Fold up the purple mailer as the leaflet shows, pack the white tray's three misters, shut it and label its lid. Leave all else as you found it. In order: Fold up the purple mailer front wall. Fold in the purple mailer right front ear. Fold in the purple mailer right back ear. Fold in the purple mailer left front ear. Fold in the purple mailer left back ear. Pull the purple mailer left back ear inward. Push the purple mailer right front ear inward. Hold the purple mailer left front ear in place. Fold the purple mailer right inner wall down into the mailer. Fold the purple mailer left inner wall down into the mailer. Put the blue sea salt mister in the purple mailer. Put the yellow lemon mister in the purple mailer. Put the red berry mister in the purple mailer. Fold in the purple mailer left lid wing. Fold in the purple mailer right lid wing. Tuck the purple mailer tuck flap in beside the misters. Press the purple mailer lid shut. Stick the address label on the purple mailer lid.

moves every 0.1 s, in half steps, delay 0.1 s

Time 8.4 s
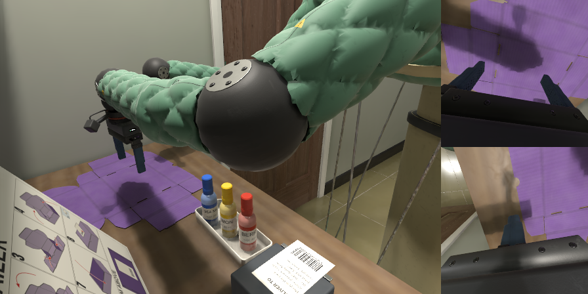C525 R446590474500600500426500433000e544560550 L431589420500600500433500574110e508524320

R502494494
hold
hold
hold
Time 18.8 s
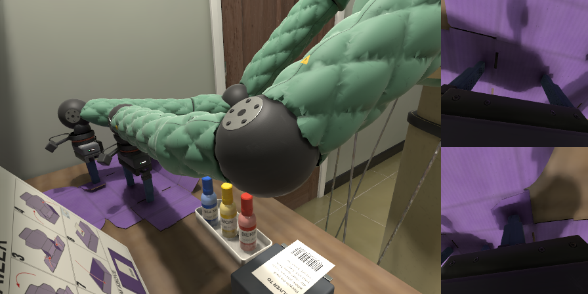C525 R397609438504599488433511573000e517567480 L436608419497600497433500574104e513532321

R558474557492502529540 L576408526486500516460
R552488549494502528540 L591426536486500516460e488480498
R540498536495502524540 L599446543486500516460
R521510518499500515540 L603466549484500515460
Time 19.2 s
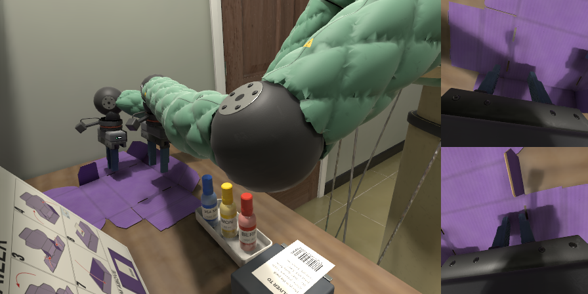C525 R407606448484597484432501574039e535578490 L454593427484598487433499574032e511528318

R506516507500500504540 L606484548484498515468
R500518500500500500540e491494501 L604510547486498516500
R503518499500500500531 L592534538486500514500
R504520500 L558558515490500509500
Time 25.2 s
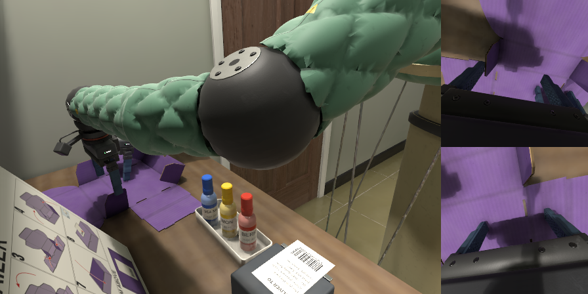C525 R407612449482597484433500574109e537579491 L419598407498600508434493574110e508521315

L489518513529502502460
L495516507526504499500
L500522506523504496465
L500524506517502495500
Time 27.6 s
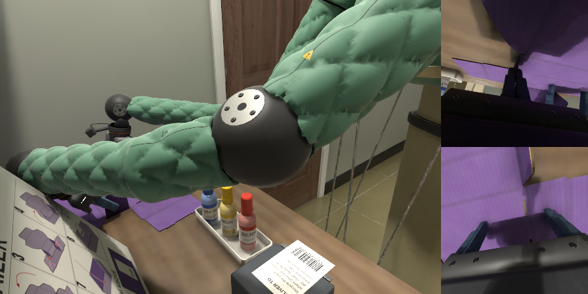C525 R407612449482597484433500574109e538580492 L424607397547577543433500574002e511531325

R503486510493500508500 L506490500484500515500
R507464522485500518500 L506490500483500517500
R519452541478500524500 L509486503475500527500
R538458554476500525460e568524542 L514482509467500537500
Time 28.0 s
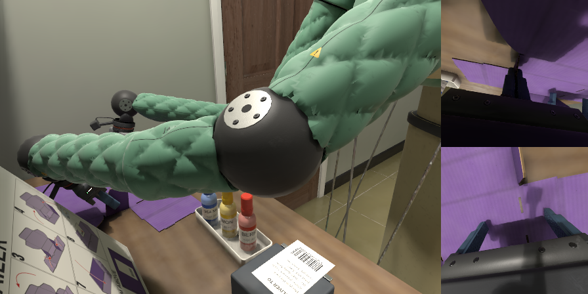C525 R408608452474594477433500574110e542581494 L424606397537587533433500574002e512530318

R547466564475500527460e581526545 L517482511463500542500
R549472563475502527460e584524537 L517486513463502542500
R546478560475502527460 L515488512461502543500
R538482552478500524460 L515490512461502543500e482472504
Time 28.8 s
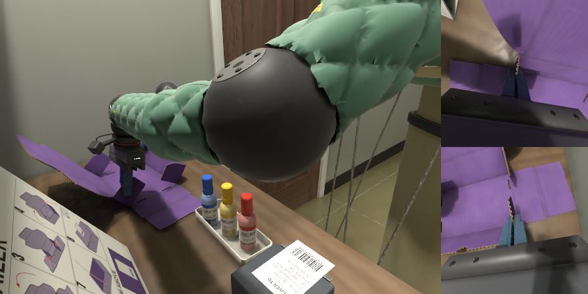C525 R421600470451576456433500574002e570590506 L431601403475594477433500574002e509520311

R491502484525500473500 L517500513467502537500
R486504480535500462500 L515500512471502532500
R483508477541500453500 L515502512471502532500
R482510479541500453500 L515506512471502532500
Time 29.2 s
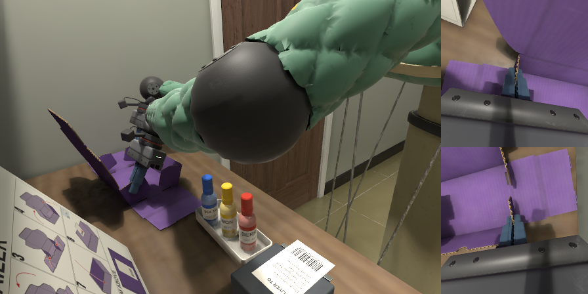C525 R419600468469591473433500574002e558586506 L433602405455579459432500574002e507519316

R487508484529500468500e408460483 L513508511476502523500
R493506489516502480500e443474487 L512506509481502516500
R502502494505502493500 L509504505489502507500
hold
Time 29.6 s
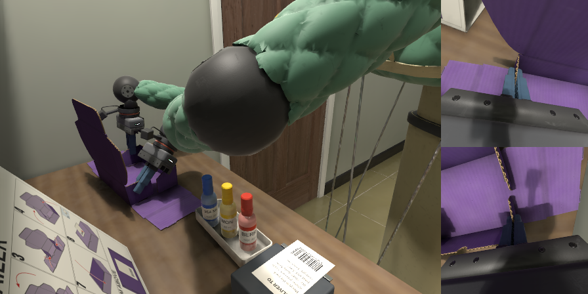C525 R416602466491599492433500575002e540579504 L435603407444565449433501574002e505520324

R504498495500500500500
hold
hold
R501498492500504500500 L497504497495504502500
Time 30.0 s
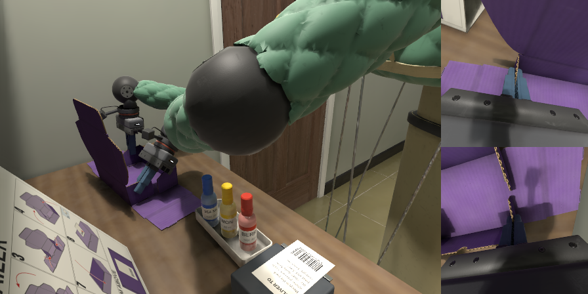C525 R416602466491599492433500574002e539578504 L435603407444565448433501574002e505521324

R500498489497506501500 L488504493495506502500
R497498486497510501500 L475504487495510502500
R496498482497514501500 L468504482495514502500
R498498476499514502500 L468504476497514503500
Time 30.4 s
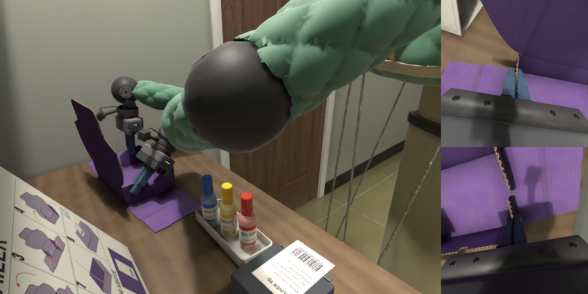C525 R415602465491599493438500578002e538578502 L431603405441565452438501578002e504519322

R502498471497514501500 L475504469497512503500
R510498461497512501500 L486504463494510504500e501486481
R518498456497508503500 L501504458495508502500e502486477
R530498447e513512458 L518504451
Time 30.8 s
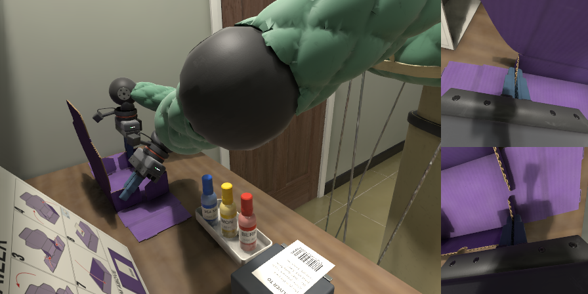C525 R416602459490599493443500582002e539580497 L428603398437565457444501583002e505514315

R537498441e524520430 L532504448
R539498440499502502500e531522411 L537504445
R539498442e529518410 L536504447
R530498453497502501500e522512429 L528504459
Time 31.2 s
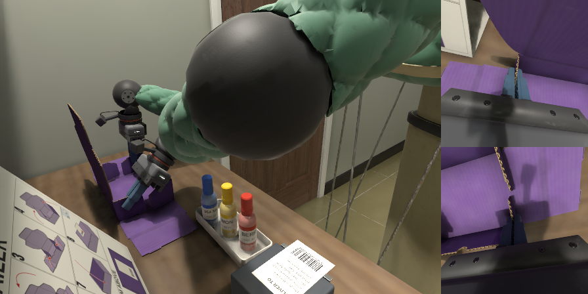C525 R422602449490599494444499583002e544583487 L433603389437565457444501583002e508513307

R521498467497502501524e513506447 L519504473
R511496483e505502470 L509504486
R503490497497500503500
R499472508496500505500 L503502497
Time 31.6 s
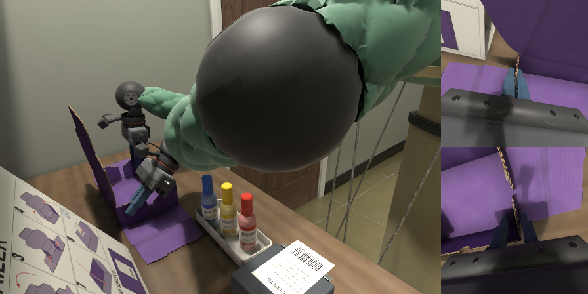C525 R426601444489599493444500583026e549585477 L436603384437565457444501583002e510512301

R496456511
R470452523499500504500
R441460540499500502474
R415484556501500503500e421460524 L503504497497500503500
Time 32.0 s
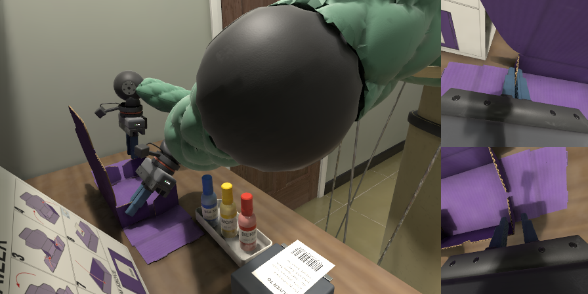C525 R419593449487599491444500583026e543583478 L437603384437564457444501583002e510512301

R404510563e421458530
R403522567e421454529
R404526565499500502500e421452522
R413536551500500504500e431454515
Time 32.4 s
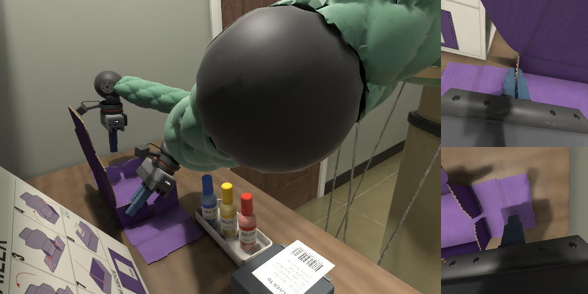C525 R398597462486599492444499583000e528574484 L437603384437565457445501583002e510512301

R426548534e438458507
R446556512
R467556498501500503500
R484536492
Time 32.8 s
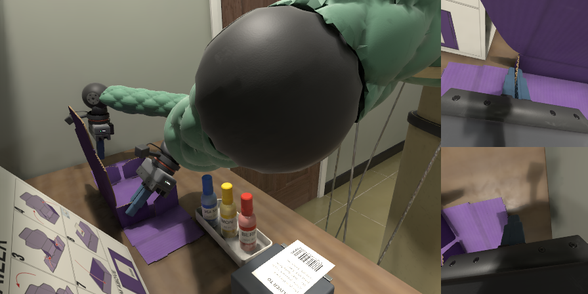C525 R386609467485599492444498583000e520569484 L437603384437565457445501583002e510512300

hold
hold
R504498500
hold
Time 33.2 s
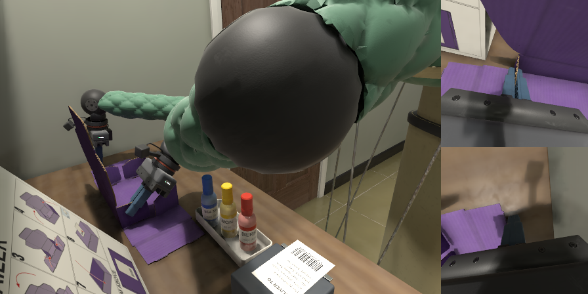C525 R385610466484598492444498583000e520569484 L437603384437564457445501583002e510512301

hold
R500508494500498500500
R499514487500496500500
R504510482
R511500483
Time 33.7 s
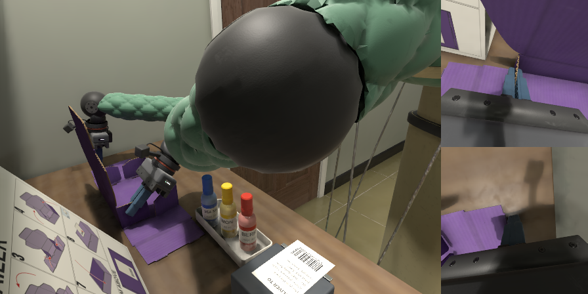C525 R385613465485599492443498582000e519568483 L437603384437564457445501583002e510512301

R511498487
R508496490
R508484490
R509470488
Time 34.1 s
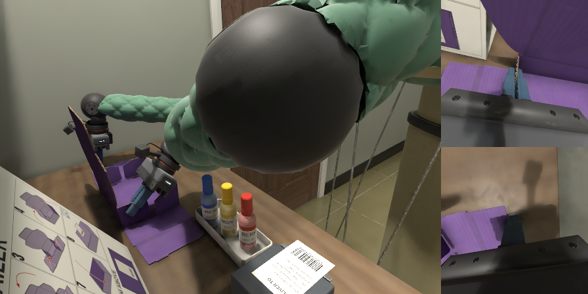C525 R385613464484598493443497582000e520569483 L437603384437565457444501583002e510512300

R513458483
R515454478
R519454473496498500500e495496492
R523456468493498502500e500498489
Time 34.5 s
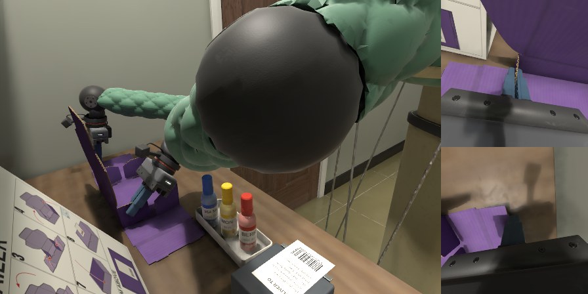C525 R387604461484598493442496582000e521570482 L437603384437565457444501583002e510512301

R525468467490500503500e504502484
R523480466485500501500e506504479
R518508475473500492500e495500479
R510532484463502484500e486490480
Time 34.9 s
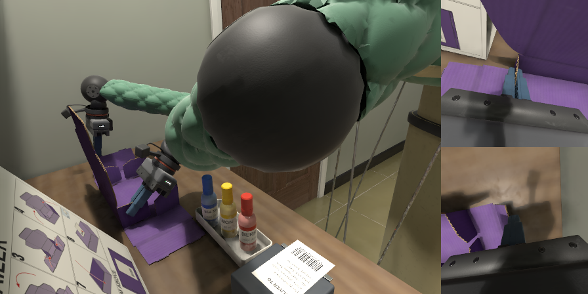C525 R391598455482597485442502581000e524572479 L437603384437565457444501583002e510513301

R513534483458502480500
R518518475458502482500
R522488474465504491500
R522464476477504500510
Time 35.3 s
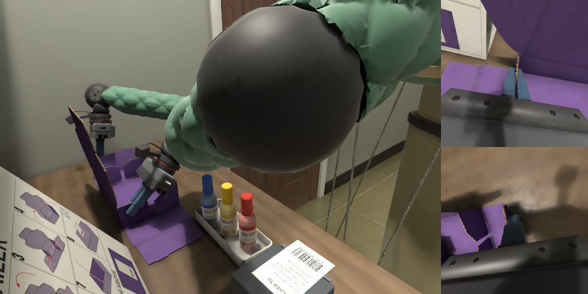C525 R393603452494591458445532577000e523571475 L437603384437565457444501583002e511512301

R524450470482504504500
R526452465483506505535
R532466454482506502500
R539482446478506501540
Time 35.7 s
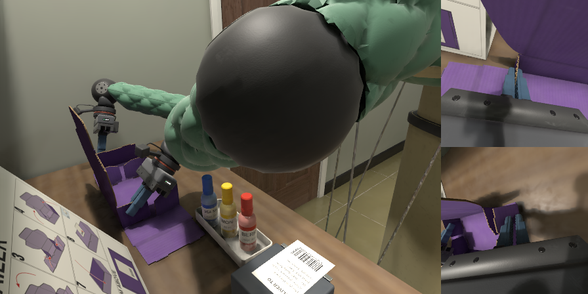C525 R398594446489584447448541575029e529575468 L437603384437565457444501583002e510512301

R540504442477506500525e532516459
R540518444478506501514e538518461
R538518448487506506500e544520463
R534512455499506515484e548520469
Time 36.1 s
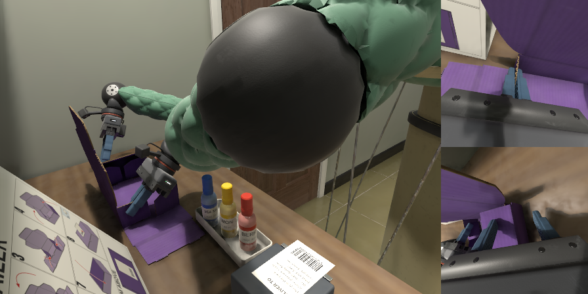C525 R406595434487575435451552570070e539579459 L437603384437565457445501583002e510512301

R525516467513504517500e542516485
R517524476521502518489
R508530490528500521500
R503536497532500523500
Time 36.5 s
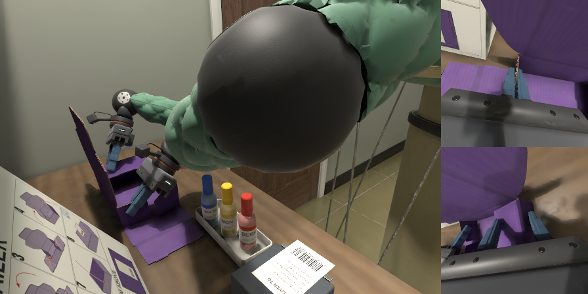C525 R410598428477577441447541575054e547583457 L437603384437565457445501583002e510512301

R498530506537500526496
R497526509537500526484
R493520512533500525500
R493516512528500521490
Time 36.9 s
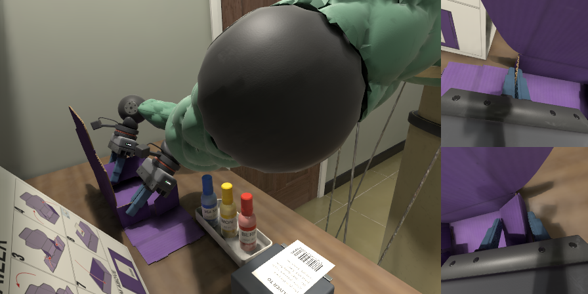C525 R410606429460585464442507581043e555587461 L437603384437565457444501583002e510512301

R493506514517500513500e495502519
R493500514505500504466
R493502512
R497502509496500499500
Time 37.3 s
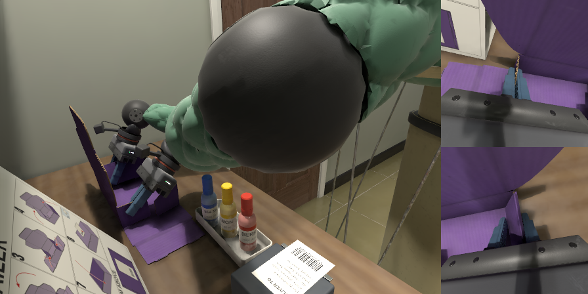C525 R408607432454585473442495581018e556587464 L437603384437565457445501583002e510512301

R500500504495500496500
R501498503497502497500
R500498500498502499500
hold
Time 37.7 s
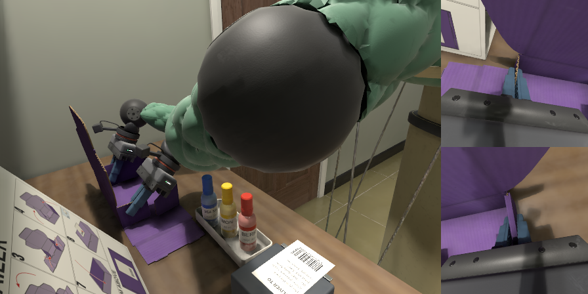C525 R407608432457585469442500582011e555587463 L437603384437564457445501583002e510512301

R502498501
hold
hold
R502502501495500509507
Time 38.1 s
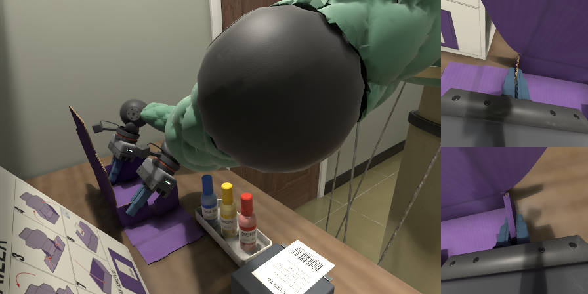C525 R407608432457585470442500582009e555587463 L437603384436564457445501583002e510512301

R502506501490500516500
R503514499487500519500
R503522499487500519507
R503530499487498519500
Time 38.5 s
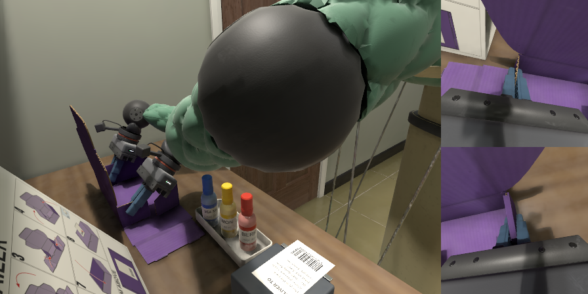C525 R407607432453582468443499582009e557587463 L437603384436564457445501583002e510512301

R504534501487498517500
R504536501
hold
hold
